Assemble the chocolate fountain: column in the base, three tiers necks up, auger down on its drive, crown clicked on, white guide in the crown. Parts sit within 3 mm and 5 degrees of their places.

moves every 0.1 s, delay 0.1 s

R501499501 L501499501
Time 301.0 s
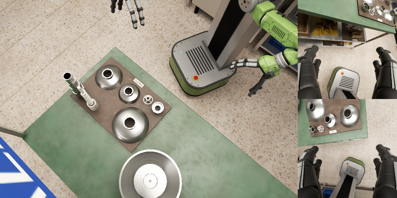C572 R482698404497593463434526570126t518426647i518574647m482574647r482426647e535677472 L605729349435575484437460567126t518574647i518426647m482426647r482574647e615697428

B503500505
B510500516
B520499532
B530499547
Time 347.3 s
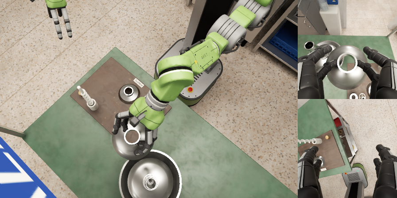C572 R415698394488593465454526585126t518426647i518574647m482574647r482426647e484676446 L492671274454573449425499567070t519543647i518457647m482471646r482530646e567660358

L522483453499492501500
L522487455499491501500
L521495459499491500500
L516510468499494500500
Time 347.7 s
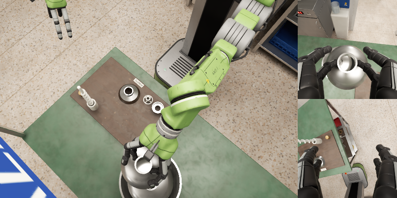C572 R415698394488593465454526585126t518426647i518574647m482574647r482426647e484676446 L501665253460572444418499558070t519543647i518457647m482471646r482530646e567649347

L511524478
L506527490
L503521498
L501512502
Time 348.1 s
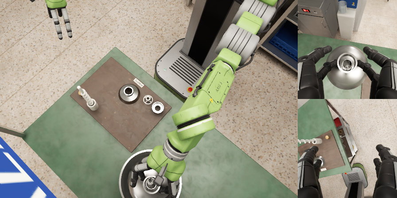C572 R415698393488593465454526585126t518426647i518574647m482574647r482426647e484676446 L505673242463572442415500553070t519543647i518457647m482471646r482530646e569649342

hold
hold
hold
hold
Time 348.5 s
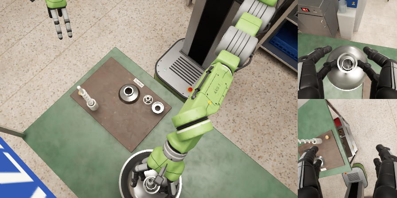C572 R415698394488593465454526585126t518426647i518574647m482574647r482426647e484676446 L505676242463572441415500553070t519543647i518457647m482471646r482530646e569651342

hold
L501499502
L501499503
hold
hold
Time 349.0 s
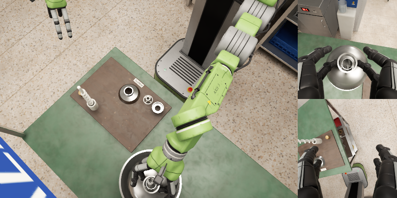C572 R415698393488593465454526585126t518426647i518574647m482574647r482426647e484676446 L505676242463572441415500553070t519543647i518457647m482471646r482530646e569652342

hold
L502506502
L502515502499500501500
L502522502
L501523502
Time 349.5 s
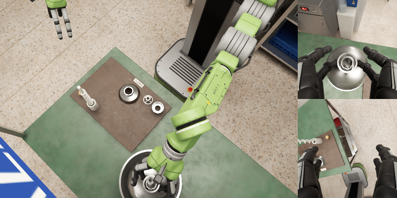C572 R415698394488593465454526585126t518426647i518574647m482574647r482426647e484676446 L505679242463571441415500553070t519543647i518457647m482471646r482530646e569654343

L501520502
L501514502
L502510502
L502508501
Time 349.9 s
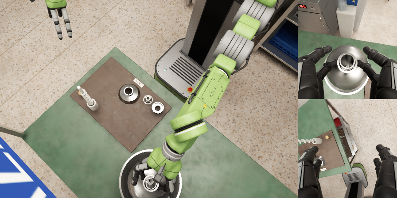C572 R415698393488593465454526585126t518426647i518574647m482574647r482426647e484676446 L505688242462571441415500553070t519543647i518457647m482471646r482530646e570659344

L501504501
hold
hold
Le499508498
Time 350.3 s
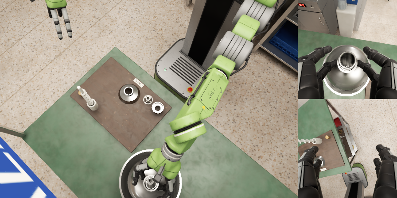C572 R415698394488593465454526585126t518426647i518574647m482574647r482426647e484676446 L505691242462571441415500553070t519543647i518457647m482471646r482530646e570661344

L502498502
hold
hold
L501507501
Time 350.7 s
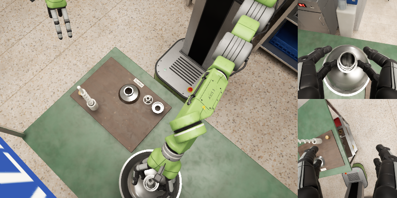C572 R415698394488593465454526585126t518426647i518574647m482574647r482426647e484676446 L505691242462571441415500553070t519543647i518457647m482471646r482530646e570662344

L501515501
L501519502
L501516502
L501513502
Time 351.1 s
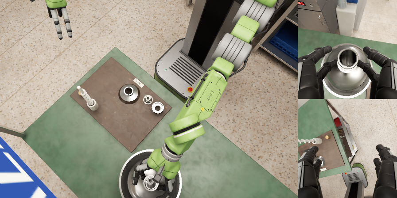C572 R415698394488593465454526585126t518426647i518574647m482574647r482426647e484676446 L505696242462571441415500553070t519543647i518457647m482471646r482530646e570664344

L501508501
hold
L502500502
hold
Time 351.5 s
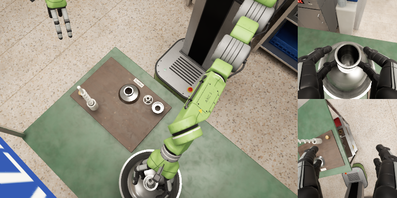C572 R415698394488593465454526585126t518426647i518574647m482574647r482426647e484676446 L505701242462571441415500553070t519543647i518457647m482471646r482530646e570666345

hold
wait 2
Lm500488500r500512500
Lm500487501r500513501
Lm500485501r500515501
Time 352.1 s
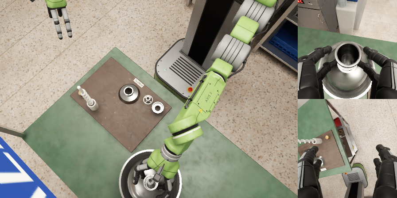C572 R415698394488593465454526585126t518426647i518574647m482574647r482426647e484676446 L505701242462571441415500553070t519543647i518457647m482467646r482534646e570666345

Lm500491500r500509500
Lm500498500r500501500
Lm500502500r500498500
Lm500503500r500497500
L501499501
hold
Lr500499500
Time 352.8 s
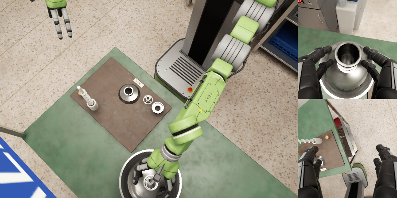C572 R415698394488593465454526585126t518426647i518574647m482574647r482426647e484676446 L505701242462571441415500553070t519543647i518457647m482458647r482542646e570666345

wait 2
Re499498499 L506494510t500499500i500501500e503510505
L512487520500501500500
L517482532500503500500
L520478541500504500500t500499500
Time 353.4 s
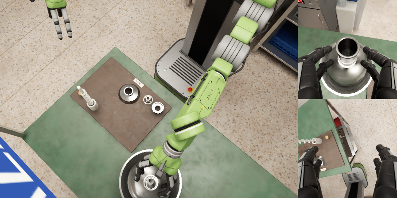C572 R415698393488593465454526585126t518426647i518574647m482574647r482426647e484676446 L507699246462571441416500554069t519543647i518457647m482458647r482541647e572670348

L519479548500504500500
L514481551501504499500
L504488553501507499500
L495496554502509499500
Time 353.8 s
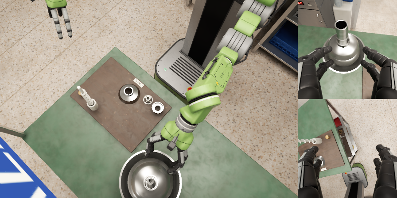C572 R415698394488593465454526585126t518426647i518574647m482574647r482426647e484676446 L515690265459570442419500558068t519542647i518458647m482459647r482541647e579678360

L487506552502510499500
L481512549501509499500
L479518547501508499500
L479523547502508499500
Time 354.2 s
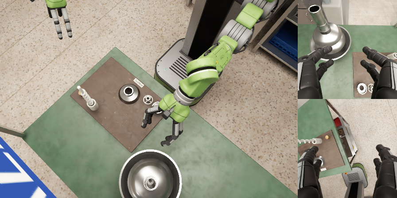C572 R415698394489593465454526585126t518426647i518574647m482574647r482426647e484676446 L510692287453571449427501568068t519542647i518458647m482459647r482541647e582684372

L480527545502508499500
L481529543501508500500
L481531541501508500500
L482533540501508499500
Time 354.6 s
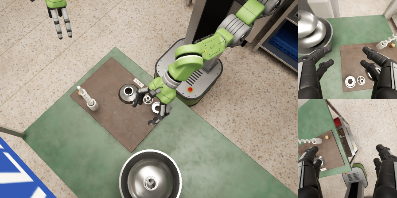C572 R415698394488593465454526585126t518426647i518574647m482574647r482426647e484676446 L501703307448573455435500576068t519542647i518458647m482459647r482541647e585690382

L482535539501508499500
L483536538501508500500
L484537537501508500500
L485537536500507500500
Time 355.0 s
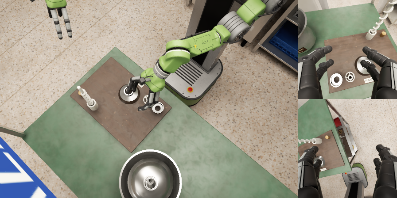C572 R415698394488593465454526585126t518426647i518574647m482574647r482426647e484676446 L492718324444574462444500583068t519542647i518458647m482459647r482541647e587696390

L485536534500507500500
L487535531501506500500
L490527524501505501500
L494518516501504501500
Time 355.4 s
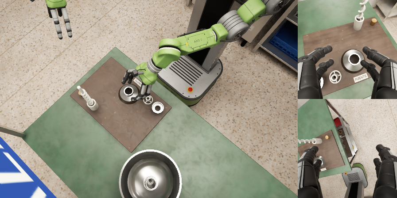C572 R415698394488593465454526585126t518426647i518574647m482574647r482426647e484676446 L485734338442574468452501588068t519542647i518458647m482459647r482541647e589700394

L498508508500502500500
L500502503
hold
hold
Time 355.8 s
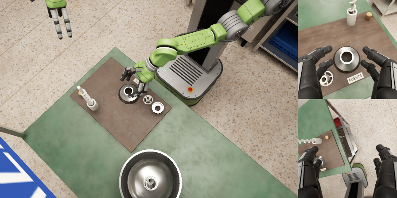C572 R415698394488593465454526585126t518426647i518574647m482574647r482426647e484676446 L483739343440574470455500589068t519542647i518458647m482459647r482541647e590701396

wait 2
L501499499
hold
L502499499
hold
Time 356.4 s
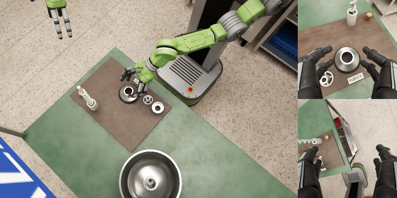C572 R415698394488593465454526585126t518426647i518574647m482574647r482426647e484676446 L483739342440574470455500589068t519542647i518458647m482459647r482541647e590701395

hold
hold
L498504499t500498500i500502500m500502500r500498500
L496510498t500494499i500509499m500509499r500491499
L494514497t500498500i500502500m500502500r500498500
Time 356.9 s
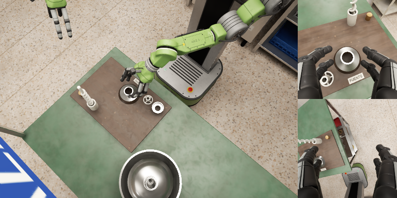C572 R415698394488593465454526585126t518426647i518574647m482574647r482426647e484676446 L483739342440574470455500589067t519541647i518458647m482459647r482541647e589701395

L493515496
L494513497i500498500
L497509498i500499500
Lm500499500r500501500
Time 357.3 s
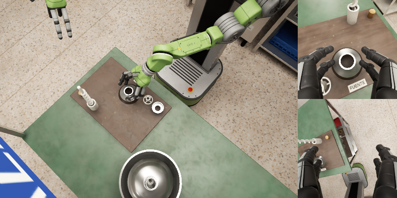C572 R415698394488593465454526585126t518426647i518574647m482574647r482426647e484676446 L480745340440575470455500589062t519539646i518461647m482462647r482538646e586702394

L501500500
hold
hold
Lm500510500r500490500
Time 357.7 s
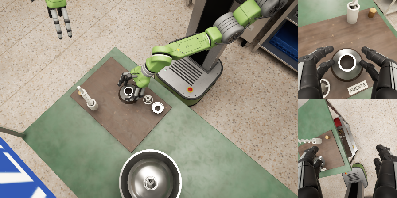C572 R415698394488593465454526585126t518426647i518574647m482574647r482426647e484676446 L479747340440574470455500589063t519539647i518461647m482461646r482539646e586702394

Lm500507502r500493502
Lm500515498r500485498
Lm500515497r500485497
Lm500515496r500485496
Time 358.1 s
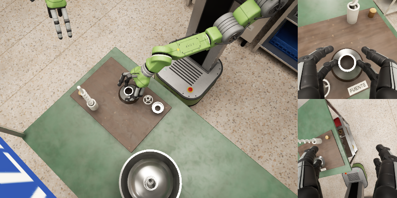C572 R415698394488593465454526585126t518426647i518574647m482574647r482426647e484676446 L479747340440574470455500589063t519539647i518461647m482472647r482528646e586702394

Lm500514496r500486496
Lm500514496r500486496
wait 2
L502487500
L502474499
L503461494
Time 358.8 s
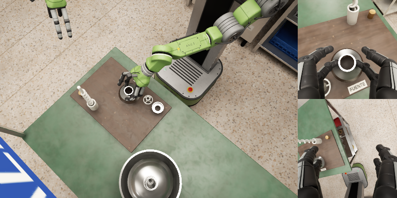C572 R415698394488593465454526585126t518426647i518574647m482574647r482426647e484676446 L479743340440574470455500589063t519539647i518461647m482473646r482527646e586702394

L505454487500499500500
L507452478501496500500
L509455470501493500500
L510458466500492500500
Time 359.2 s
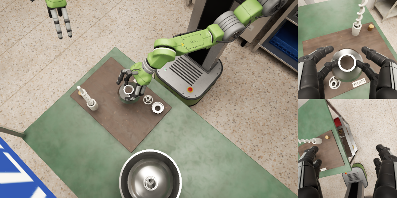C572 R415698394488593465454526585126t518426647i518574647m482574647r482426647e484676446 L481725333441574468452500588063t519539647i518461647m482473646r482527646e584697391

L511459464500493500500
L511459463500493500500
L511460463500492500500
L512461463499492500500
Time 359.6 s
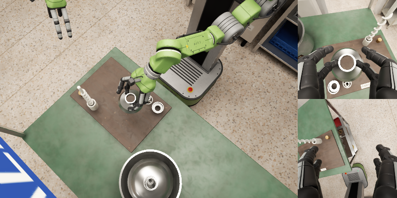C572 R415698394488593465454526585126t518426647i518574647m482574647r482426647e484676446 L485708317445574462443499582063t519539647i518461647m482473646r482527646e579690384

L512462462499492500500
L513463460500492500500
L513464459500492500500
L513466458500492500500
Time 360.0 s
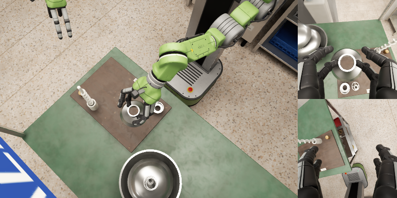C572 R415698394488593465454526585126t518426647i518574647m482574647r482426647e484676446 L490692300450574456433499575063t519539647i518461647m482473646r482527646e574681375

L513467457500493500500
L514468457499494500500
L514470456499494500500
L514471455499493500500
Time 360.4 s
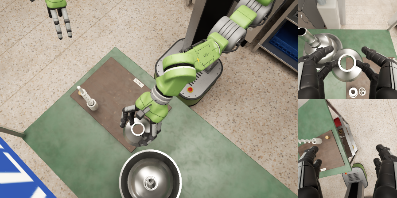C572 R415698394488593465454526585126t518426647i518574647m482574647r482426647e484676446 L495679281455575451426500568063t519539647i518461647m482473646r482527646e570669364

L514472454499493500500
L514475454499494500500
L514478454500494500500
L514483454499492501500
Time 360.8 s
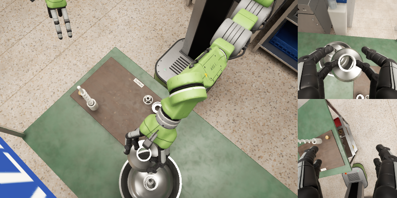C572 R415698394488593465454526585126t518426647i518574647m482574647r482426647e484676446 L500669261460575447420500561063t519539647i518461647m482473646r482527646e568656352

L514490457499492501500
L511508468499495500500
L507522480
L504528490
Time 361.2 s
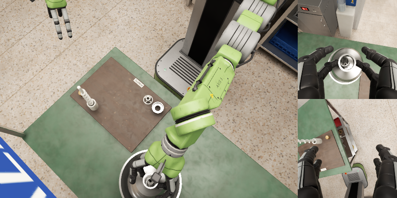C572 R415698393488593465454526585126t518426647i518574647m482574647r482426647e484676446 L505668244465575444415500553063t519539647i518461647m482473646r482527646e567644342

L502522498
L501512502
hold
L500499502
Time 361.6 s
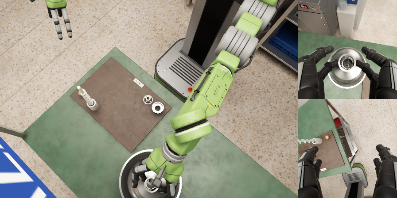C572 R415698393488593465454526585126t518426647i518574647m482574647r482426647e484676446 L505676242464575444415500553063t519539647i518461647m482473646r482527646e568649341

hold
L501500502
L501503502
L501507502
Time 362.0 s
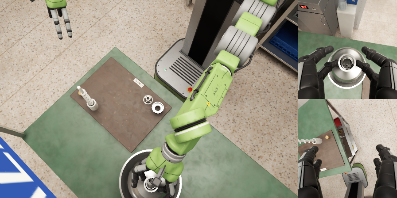C572 R415698394488593465454526585126t518426647i518574647m482574647r482426647e484676446 L505676242464574443415500553063t519539647i518461647m482473646r482527646e568649341

L501508502
L502506502
hold
hold
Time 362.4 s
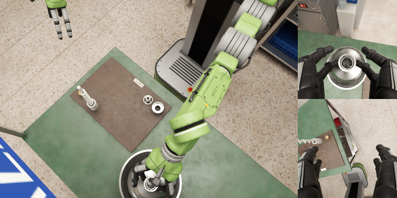C572 R415698394488593465454526585126t518426647i518574647m482574647r482426647e484676446 L505680242464574444415500553063t519539647i518461647m482473646r482527646e568651341

L501499502
hold
hold
hold
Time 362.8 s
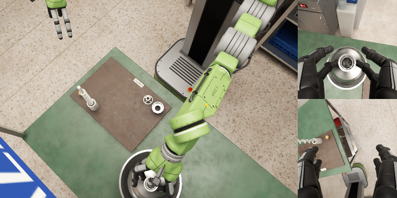C572 R415698394488593465454526585126t518426647i518574647m482574647r482426647e484676446 L505680242464574443415500553063t519539647i518461647m482473646r482527646e568652341

hold
L501499503
hold
hold
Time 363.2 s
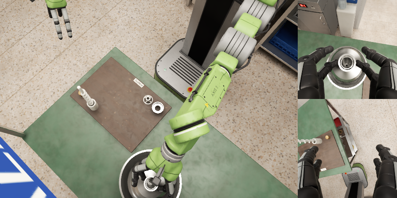C572 R415698393488593465454526585126t518426647i518574647m482574647r482426647e484676446 L505680242464574444415500553063t519539647i518461647m482473646r482527646e568652341

hold
L501506502
L501515502
L501519502
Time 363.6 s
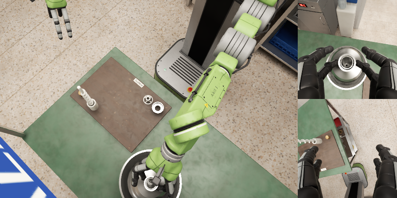C572 R415698394488593465454526585126t518426647i518574647m482574647r482426647e484676446 L505682242464575444415500553063t519539647i518461647m482473646r482527646e568653342

L501517502
L502513502
L501508502
L501503502
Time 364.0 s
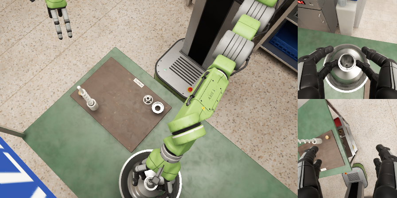C572 R415698393488593465454526585126t518426647i518574647m482574647r482426647e484676446 L505689242464574444415500553063t519539647i518461647m482473646r482527646e569657342

L501500502
hold
hold
Lm500489500r500511500
Lm500488500r500512500
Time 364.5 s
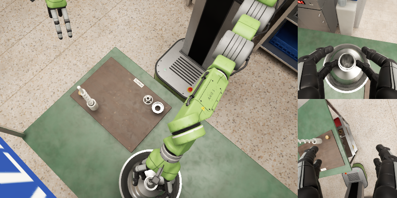C572 R415698394488593465454526585126t518426647i518574647m482574647r482426647e484676446 L505690242464574443415500553063t519539647i518461647m482473646r482527646e569657342

Lm500487501r500513501
L501499501m500491500r500508500
Lm500498500r500502500
Lm500502500r500499500
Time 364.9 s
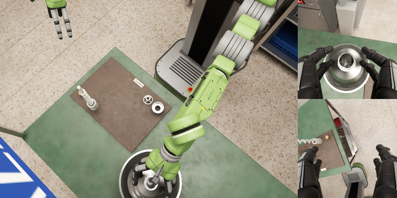C572 R415698394488593465454526585126t518426647i518574647m482574647r482426647e484676446 L505690243464575444415500553063t519539647i518461647m482459647r482540646e569657342

hold
hold
Lr500499500
Lm500501500
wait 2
L505490507t500499500i500501500
L508480514499501501500
L511470523499502502500
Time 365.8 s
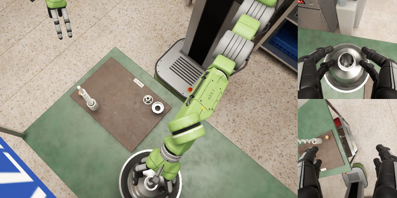C572 R415698393488593465454526585126t518426647i518574647m482574647r482426647e484676446 L505689243464574443415500553062t519539647i518461647m482462647r482538646e569658343

L513464531499503502500
L511463539499504502500
L506468544499505502500
L498479548498508503500
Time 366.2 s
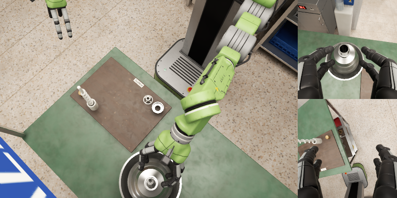C572 R415698394488593465454526585126t518426647i518574647m482574647r482426647e484676446 L510675255460572443418499557061t519539647i518461647m482462647r482538646e574661351

L492490551496510504500
L486501551496510504500
L481507549497510505500
L475511548497510505500
